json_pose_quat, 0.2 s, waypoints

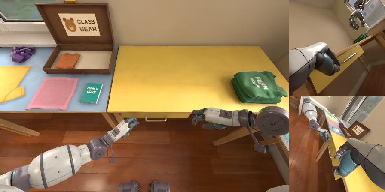R 392 -274 837, 9 17 -98, 46 87 19, 30, tips 21 33 153, 30 83 154, 6 83 155. L 445 56 683, 54 -58 -61, -42 45 -79, 0, tips 21 -51 153, 30 -65 155, 6 -63 154. Base. Head 0 58. Camera 193 0 1409, 53 0 -85, 0 -100 0
{"right": {"position": [0.392, -0.274, 0.837], "rotation": [0.026, 0.241, 0.966, 0.092], "gripper": 0.030, "thumb": [0.021, 0.033, 0.153], "index": [0.030, 0.083, 0.154], "middle": [0.006, 0.083, 0.155]}, "left": {"position": [0.445, 0.056, 0.683], "rotation": [0.161, -0.331, 0.835, -0.408], "gripper": 0.000, "thumb": [0.021, -0.051, 0.153], "index": [0.030, -0.065, 0.155], "middle": [0.006, -0.063, 0.154]}, "base": [0.000, 0.000, 0.000], "head": [0.002, 1.012]}

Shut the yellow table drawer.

{"right": {"rotation": [0.022, 0.242, 0.966, 0.089], "thumb": [0.021, 0.032, 0.154], "index": [0.030, 0.084, 0.155], "middle": [0.006, 0.084, 0.155]}, "left": {"position": [0.446, 0.056, 0.682], "gripper": 0.001, "thumb": [0.022, -0.054, 0.152], "index": [0.030, -0.062, 0.154], "middle": [0.005, -0.063, 0.154]}}
